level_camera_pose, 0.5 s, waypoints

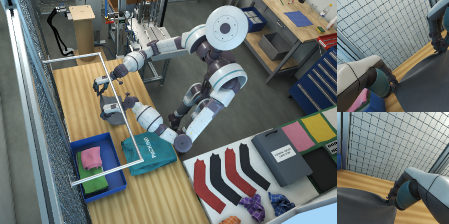R -246 1526 1126, -22 95 -25, -96 -25 -12, 0, tips 19 46 153, 30 60 154, 6 64 155. L -162 1534 924, -25 97 -6, 94 26 23, 0, tips 23 -47 153, 31 -66 156, 6 -62 153. Base. Camera 1669, 16 82 55, 98 -19 0
R439881531478595475404475488000t500500500i500500500m500500500 L459883481475597494594526523000t500500500i500500500m500500500 B500500500

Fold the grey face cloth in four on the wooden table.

R428887527474594476405471490000t506534485i498480491m501488494 L449890476471595493593530523000t503467486i497525488m501506497
